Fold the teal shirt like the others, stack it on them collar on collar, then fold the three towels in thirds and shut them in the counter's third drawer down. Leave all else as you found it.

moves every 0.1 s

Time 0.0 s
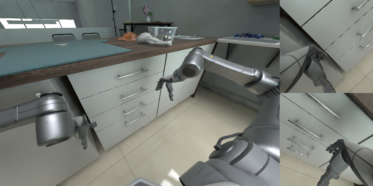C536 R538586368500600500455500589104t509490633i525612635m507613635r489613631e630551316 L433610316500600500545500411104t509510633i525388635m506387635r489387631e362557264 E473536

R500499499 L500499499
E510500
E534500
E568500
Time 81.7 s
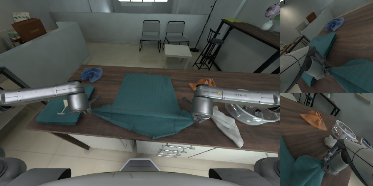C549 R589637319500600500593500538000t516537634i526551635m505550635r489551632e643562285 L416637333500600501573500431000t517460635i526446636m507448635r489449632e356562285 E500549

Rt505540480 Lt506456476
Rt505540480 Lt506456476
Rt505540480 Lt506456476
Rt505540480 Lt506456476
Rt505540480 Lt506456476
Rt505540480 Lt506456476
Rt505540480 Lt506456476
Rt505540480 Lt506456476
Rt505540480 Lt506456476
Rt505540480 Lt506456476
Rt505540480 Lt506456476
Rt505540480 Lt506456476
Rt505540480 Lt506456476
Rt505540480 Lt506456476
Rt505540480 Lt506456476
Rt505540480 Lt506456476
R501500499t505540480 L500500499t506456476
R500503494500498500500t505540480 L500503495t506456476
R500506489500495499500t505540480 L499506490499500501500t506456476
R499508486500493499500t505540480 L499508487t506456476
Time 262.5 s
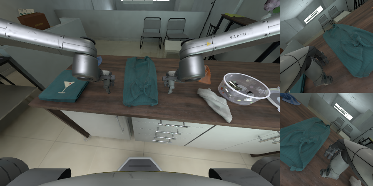C548 R541600349500600501500499600044t514520634i525581635m507581635r489582631e616507307 L456599349499600500501500400044t514479634i525419636m507419635r489418631e380510307 E500549

hold
hold
hold
hold
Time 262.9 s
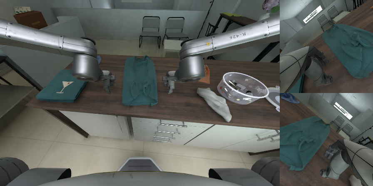C549 R542601348501600500500500600044t514520634i525581635m507581635r489582631e617507305 L457600348500600499501499400044t514479634i525419636m507419635r489418631e381510305 E500549

hold
hold
hold
hold
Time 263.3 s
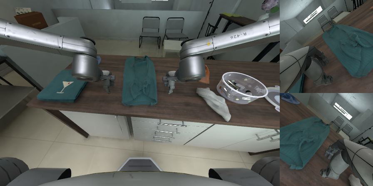C549 R542600348500600501500499600044t514520634i525581635m507581635r489582631e616507307 L457599348500600500501500400044t514479634i525419636m507419635r489418631e380510306 E500549

hold
hold
R489511498500499502500t500498500i500503500m500503500r500503500 L511511497500500498500t500503500i500497500m500497500r500497500
R478523498500497503500 L522524496500501497500
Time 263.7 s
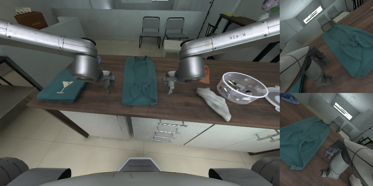C549 R540602348500600501499499600045t514520634i525581635m507582635r489582631e615508308 L458601348501600500500500400045t514480634i525418636m507418635r489418631e382511308 E500549

R474529498500496504500r500502500 L527531496500501497500r500498500
R474529498500496504500t500499500 L528530496501501496500
R474528497500497504500 L528529494501501496500
R475527496500497504500 L525528493501502496500
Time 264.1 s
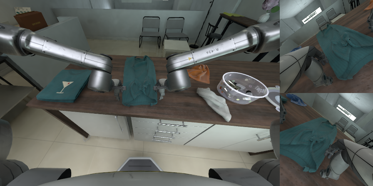C549 R529614347494600500494500600049t513518634i525584635m507584635r489584631e607517318 L470614346506600500499500400050t513482634i525416636m507416635r489416631e391520318 E500549

R484525497 L515526496
R494523498e492518510 L506524498500500499500e510518511
R500522499e495516507 L501522499
R501520499 L500520499
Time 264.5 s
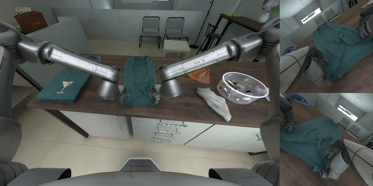C549 R525625347492600499492500600049t513518634i525584635m507584635r489584631e603526323 L474625345508600500498500400050t513482634i525416636m507416635r489416631e396528324 E500549

R501513499 L499513499
R500504499
hold
Lm499500501
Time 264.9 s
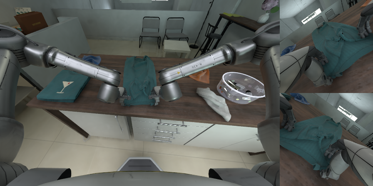C549 R525628347492600500493499600049t513518634i525583635m507583635r489584631e602528325 L474628346508600501498501400050t513482634i525416636m507416635r489416631e396531325 E500549

hold
Rm499500501
hold
Li501500500
Rm500501501
Lm499499502
hold
Rm500501502
Li500499499
Lm500499501
Ri500501500m500502501
hold
Li500500501m500498501
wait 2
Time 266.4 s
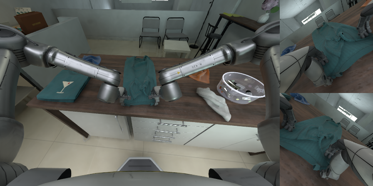C549 R524628347492600501492499600049t513518634i525584635m506583635r489584631e602528325 L474627346508600501498501400050t513482634i525416635m507417635r489416631e396531325 E500549

Lm499498501
hold
Li499500500
Rm500502501
hold
hold
Rm501503501
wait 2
Rt500502500i500498500m500499501r500498500 Lt500498500i500502500m500501501r500502500
Rt501505500i500495500m500495500r500495500 Lt501495500i500505500m500505500r500505500
Lr500505500
Rt501505500i500495500m500495500r500495500 Lt501495500i500505500m500505500r500505500
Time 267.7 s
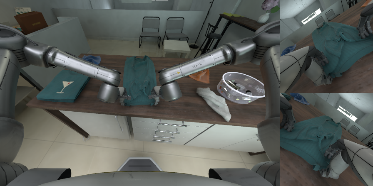C549 R524628347492600501493499600042t514522634i525580635m507581635r489580631e602528324 L474628346508600501498501400043t514479634i524420636m506419635r489420631e396531325 E500549

Rt501504500i500495500m500496500r500495500 Lt501496500i500505500m500505500r500505500
Rt501504500i500495500m500496501r500495500 Lt501496500i500506500r500505500
Rt501504500i500495500m500496501r500495500 Lt501496500i500506500m500504501r500505500
Rt501504500i500495500m500496501r500495500 Lt501496500i500506500m500504501r500505500
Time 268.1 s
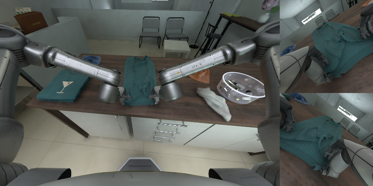C549 R524628347492600500492499600033t515527634i525576636m507576635r489574631e602528324 L474628346508600501498501400034t514474634i525425636m507423635r489426631e396531325 E500549

Rt501504500i500495500m500496500r500495500 Lt501496500i500507500m500504501r500505500
Rt501504500i500494500m500495500r500495500 Lt501496500i500507499m500505500r500505500
Rt501504500i500494500r500495500 Lt501495500i500507499m500505500r500505500
Rt501504500i500493500m500496501r500495500 Li500507499m500505500r500505500
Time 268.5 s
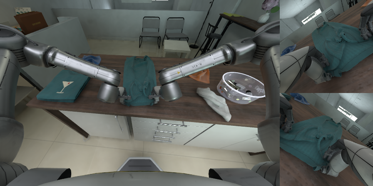C549 R524628347492600500492499600024t515531634i525571636m507571635r489568631e602528324 L474627346508600501498501400024t515470634i525432635m507428635r489432632e396531325 E500549

Rt501505500i500493500m500496501r500495500 Lt501495500i500505500m500505500r500506500
Rt501505500i499492499m500496500r500495500 Lt501495500i500505500m500504500r500506500
Rt501505500i499492499m499495500r500495500 Lt501495500i500505500m500504501r500506500
Rt501505500i500492499m499495500r500495500 Lt501495500i500506500m500504501r500506500
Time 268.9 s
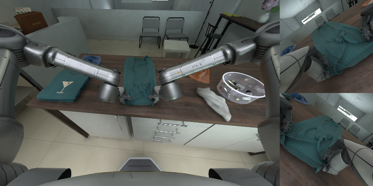C549 R524627347492600500492499600015t516535635i525564636m507567635r489563631e602528324 L474628346508600501498501400015t516466635i525437636m507432635r489439632e396531325 E500549

Rt501506500r500495500 Lt501494500i500506500m500504501r500506500
Rt501506499i500493499m500496500r500495500 Lt501494500i500507500m500499500r500506500
Rt501507499i499494499m500496500r500495500 Lt501493500i500508499r500505500
Rt501507499i499494499m500496500r500494500 Lt501491499i499508498
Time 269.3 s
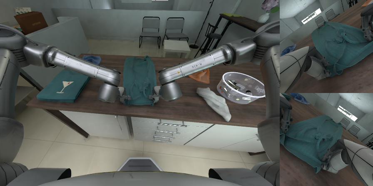C549 R524627347492600500492499600006t516538635i526558636m506563635r489556632e602528324 L474627346508600501498501400009t516463636i526443637m507432635r489447632e396531325 E500549

Rt500502499i499493499m500495500 L500502498t501494498i499505498m500501500r500498499
Rt502513496i498492497m500497499r500499500 Lt503478492i496513495m499506499r500498499
Rt504530488i496484493m500493497r500499499 Lt505463483i494521491m499511497r500499500
Rt506543479i494478489m499490495 Lt507454475i493525487m499513495
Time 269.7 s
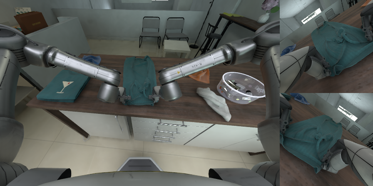C549 R524628347492600500492499600003t516539635i525555636m506560635r489553632e602528324 L474628346508600500498501400004t517461635i525446636m506436634r489446631e396531325 E500549

Rt506544477i494476488m499489495 Lt506455476
Rt506543477 Lt506456476
Rt506544477 Lt506457476
Rt506544477m500489495 Lt506457476
Rt506544477r500499500 Lt506457476
Rt506544476i493475487 Lt506457476
Rt506544476 Lt506457476m500507497
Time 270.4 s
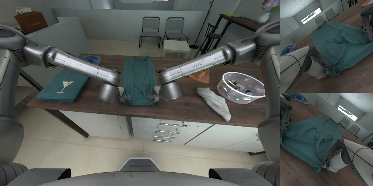C549 R524628347492600500492500600001t517540635i526555636m506560635r489552631e602528325 L474628346508600500498500400000t517458635i526444636m506440633r489447631e396531325 E500549

Rt506544476 Lt506457476
R501498499t506544476 L500498499t506457476
R502490496t506544476 L499490498500501500500t506457476
R502482493500501500500t506544476m500488494 L499482497500502500500t506458477r500501500
R501477491500502500500t506544476 L499477495500503500500t506458477
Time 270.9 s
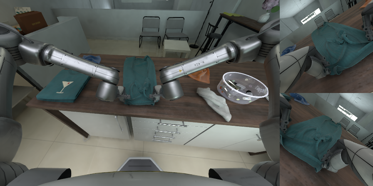C549 R525624345492600500493500600001t517541635i526555636m506560635r489552631e603525322 L474624345508600500497500400000t517457634i526444636m506441633r489447631e395528323 E500549

R501476491500502500500t506544476 L499475494t506458477
R501474491t506544476 L499474493t506458477
R502473491t506544476 L498473492t506459477
R502472491t506544476 L498472491t506459477
